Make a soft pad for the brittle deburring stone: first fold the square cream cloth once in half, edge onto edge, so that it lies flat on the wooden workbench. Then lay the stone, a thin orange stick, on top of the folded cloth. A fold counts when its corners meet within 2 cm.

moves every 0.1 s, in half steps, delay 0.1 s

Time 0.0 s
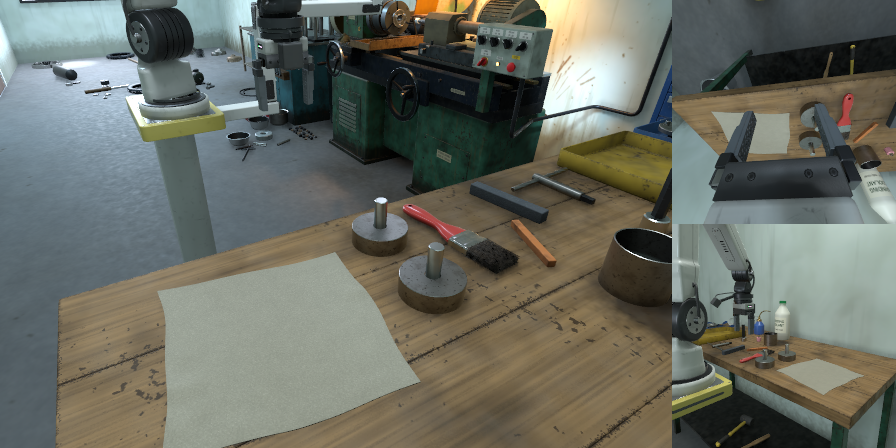C531 R476547421500600500587500549068

hold
R505500489
R511502472500500500496
R519506451
R527510435500502500492
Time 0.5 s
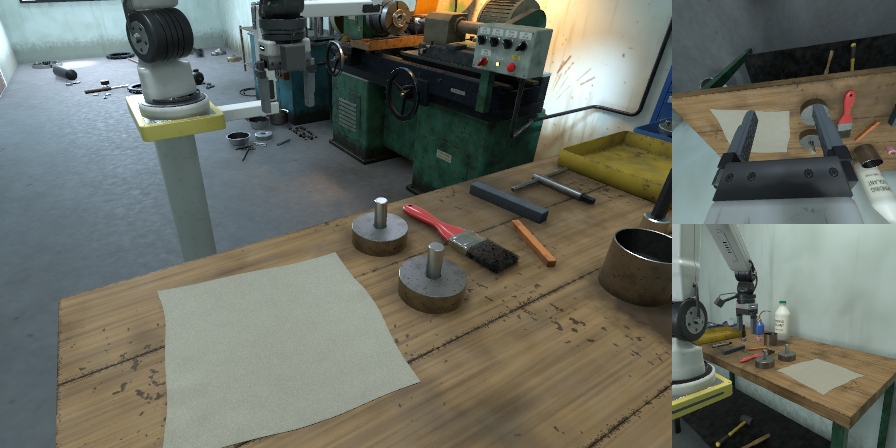C531 R479548416500600500587500549064

R533516422500504500500
R535522412500506500492
R537528406500508500500
R539532407498508499494
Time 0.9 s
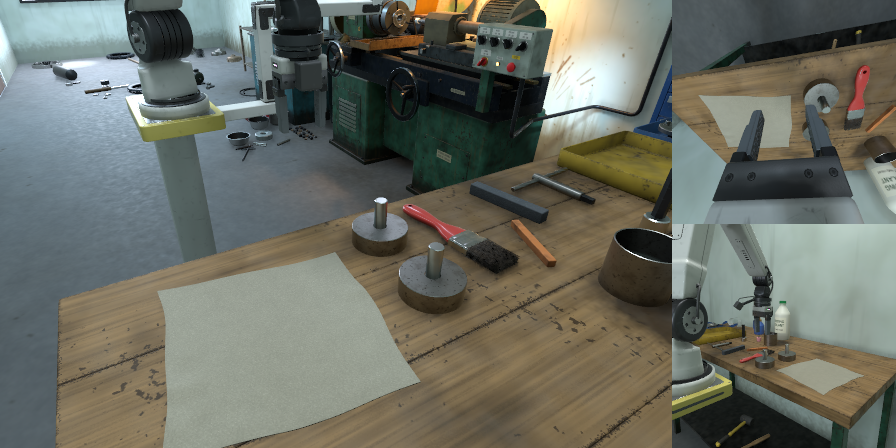C531 R486552398500600501589500545048

R538536409498506499500
R538540411500506500500
R536544410500508500500
R535546412498508499500
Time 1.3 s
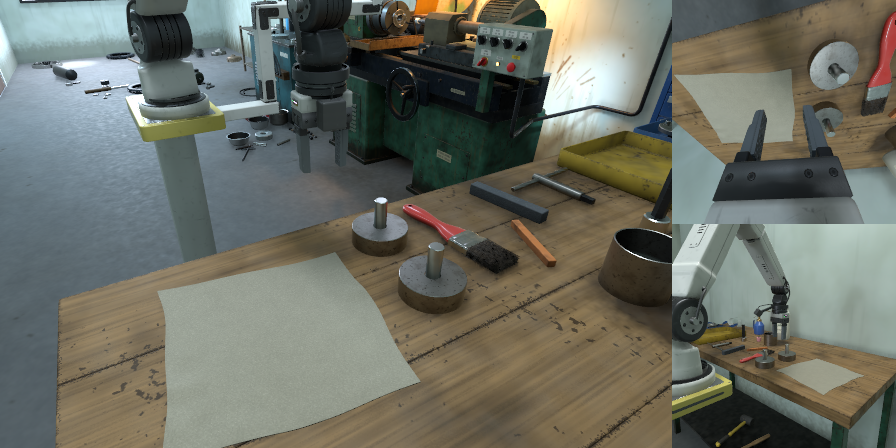C531 R495562376500600500592500540042

R535550414498506499500
R534554416500506500500
R533558420500506500500
R532560424500506500500
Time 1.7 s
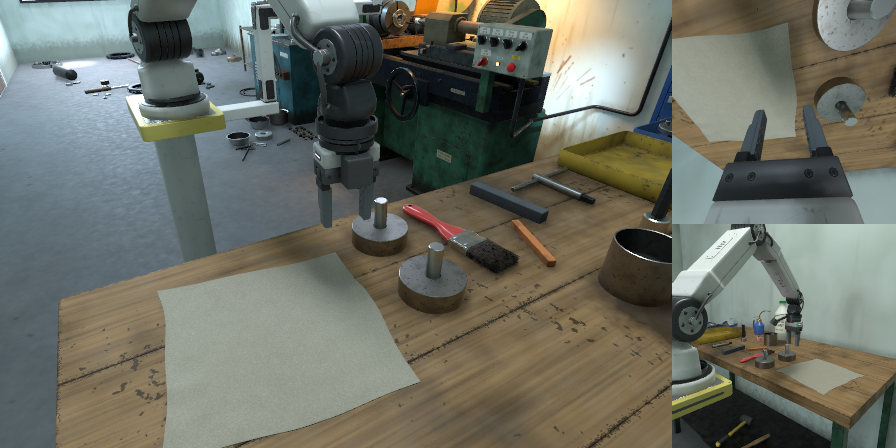C531 R501572361499600501593500536042

R528560433
R522558446
R516548461
R510536476
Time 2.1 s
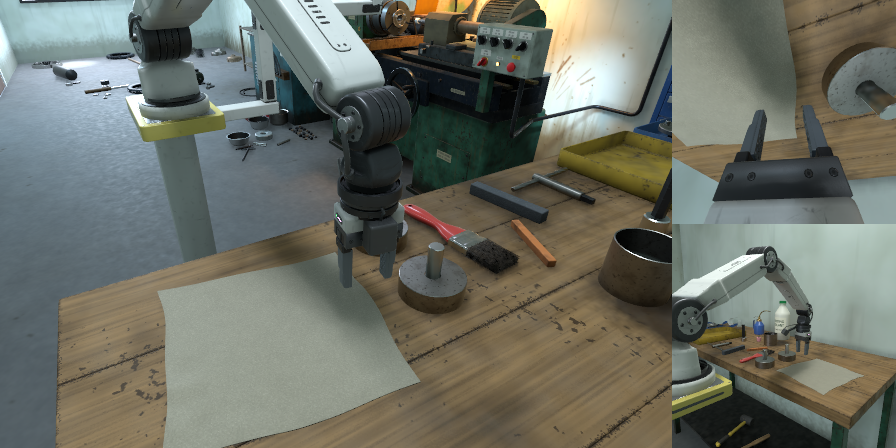C531 R506584349499600501594500535042

R505522487
hold
hold
R500500500
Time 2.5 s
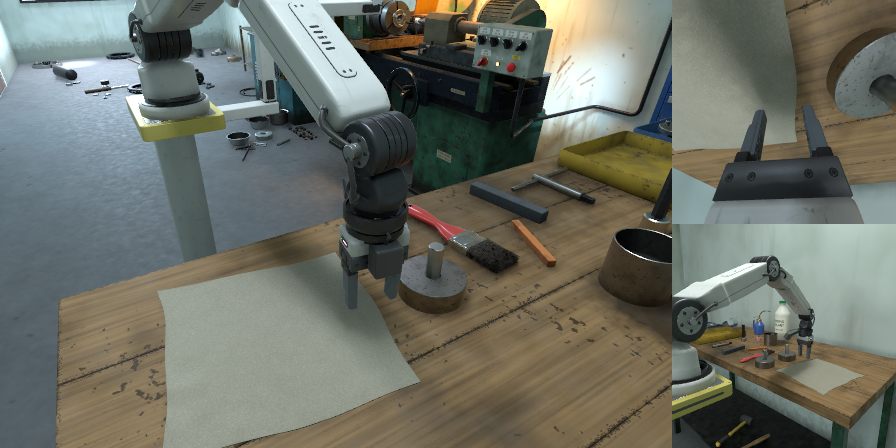C531 R507586348500600500594500535042

R501510498
R503524497
R503536497
R503536497
R503532497
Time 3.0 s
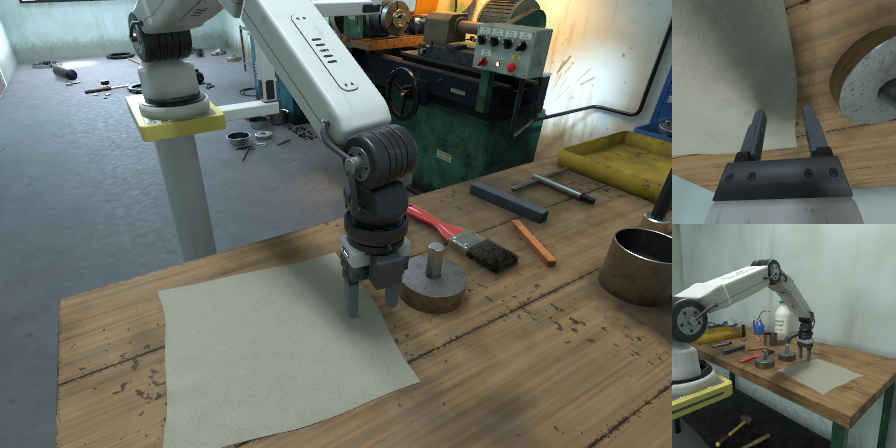C531 R507593347500600500594500535042

R501522498
R500514500
hold
hold
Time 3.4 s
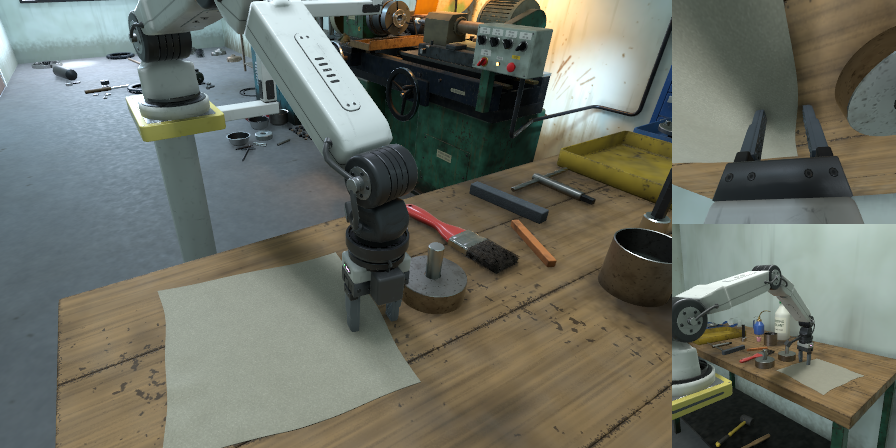C531 R508595347499600500594501535042

R499508502501500498500
hold
hold
R498508499500500500491
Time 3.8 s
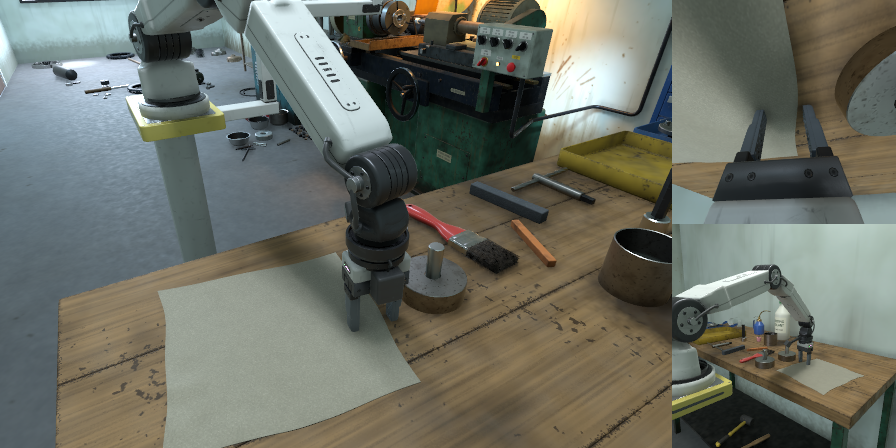C531 R508595347500600500594500535042

R496508499
R492506500501500498490
R490506499
R490506499502500499490
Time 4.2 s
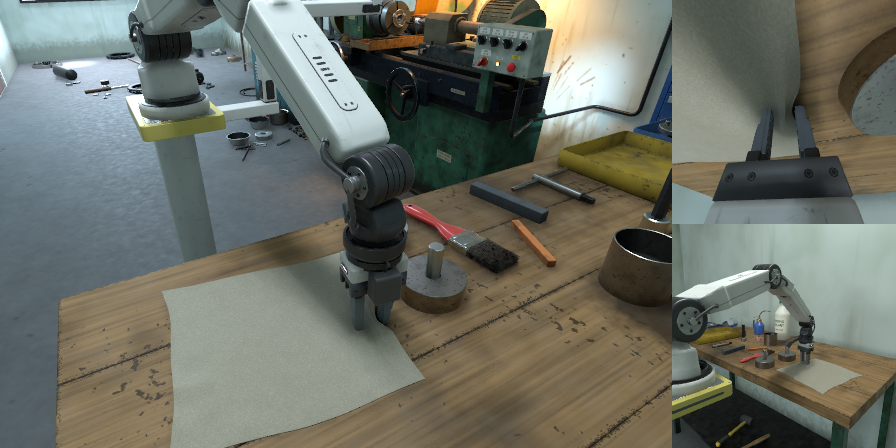C531 R507595346500600499594500535025

R488506497502500501490
R490506497502500501493
R488506499500500500493
R488508499500500500495
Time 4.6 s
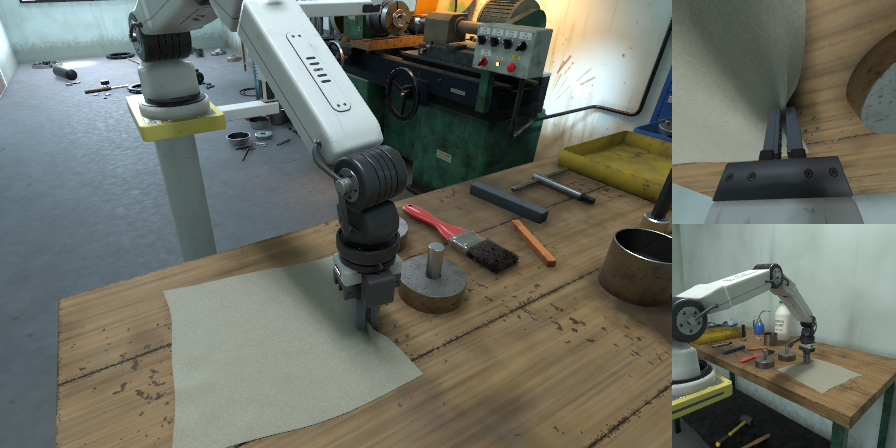C531 R504595345500600500594500535003

R488506499
R488506497
hold
R496508501
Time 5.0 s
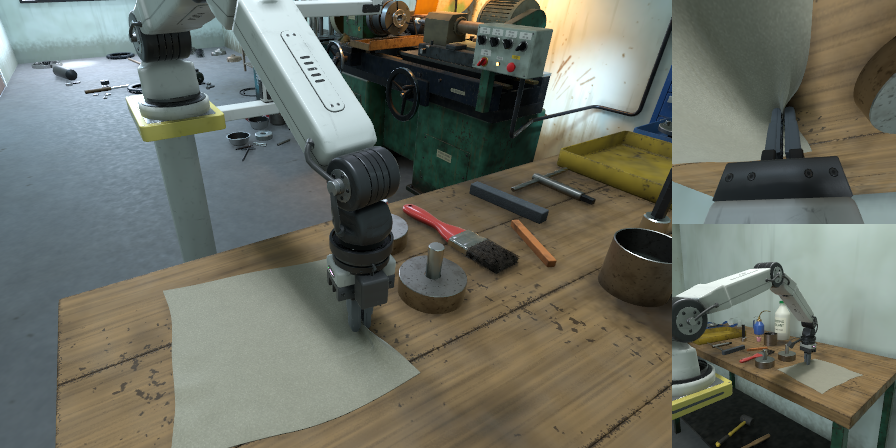C531 R503595345500600500594500535003

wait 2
R484494492503500497500
R472482482505500489500
R461474475507500479500
R458474477510500470500
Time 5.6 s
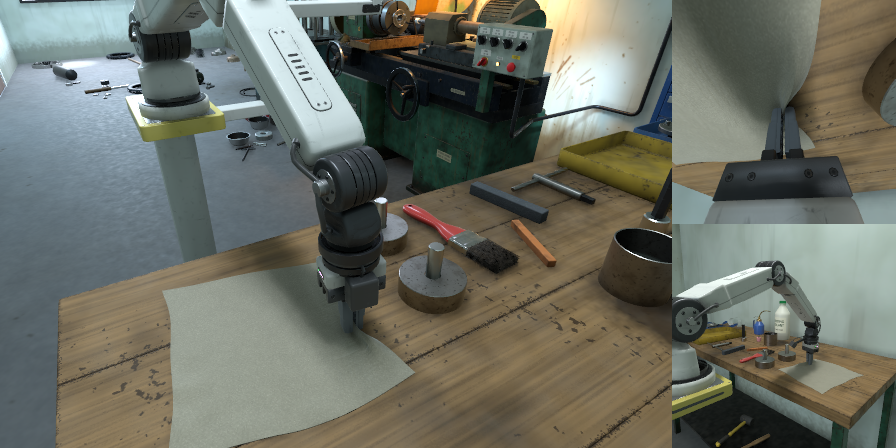C531 R499592342505600502594494535003

R456478478513500466500
R459482481513500464500
R461486484513500464500
R461488484513500464500
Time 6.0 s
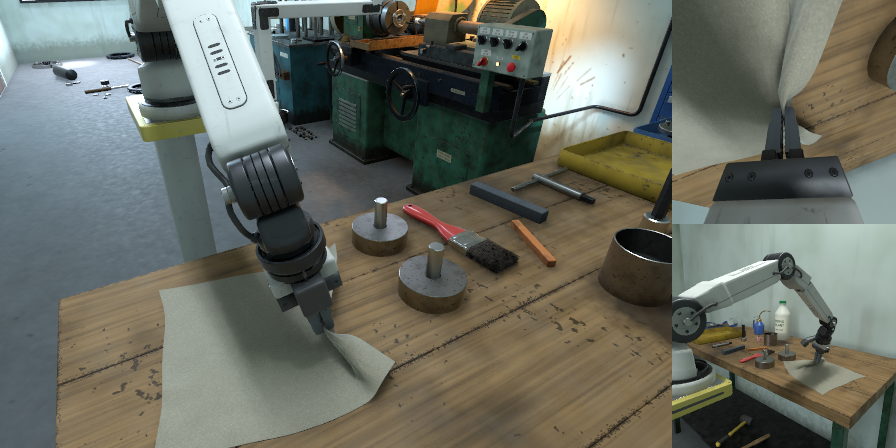C531 R489588338533594512588465532003

R459490483513500464500
R456494485514500462500
R451494483514500462500
R443496481511500464500
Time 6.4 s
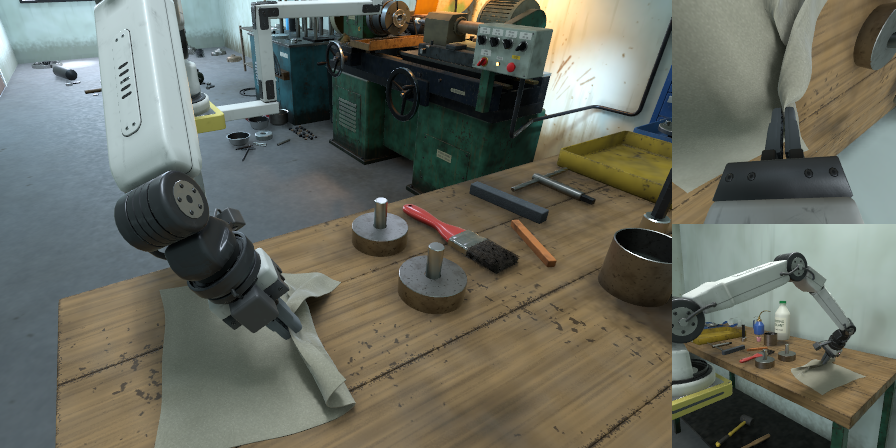C531 R480586334556580521575440527003

R431500478509500473500
R421506477506500485500
R421512479504500493500
R428520481
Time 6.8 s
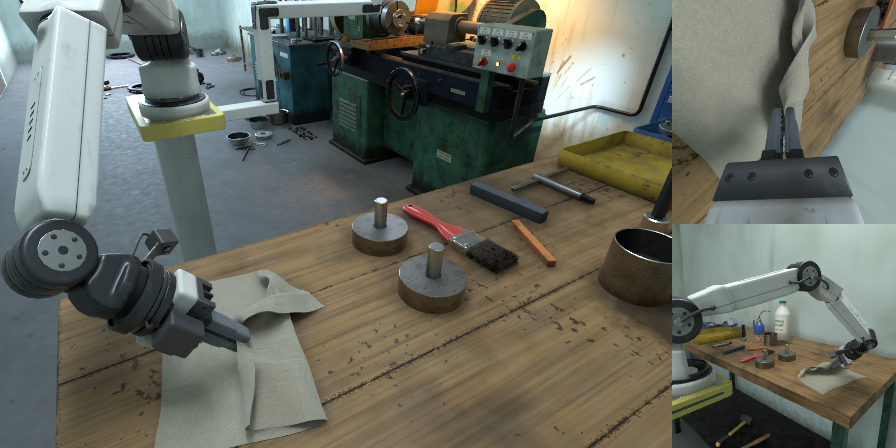C531 R465587329566571525566429524003

R448526486
R467528491
R485518496
hold
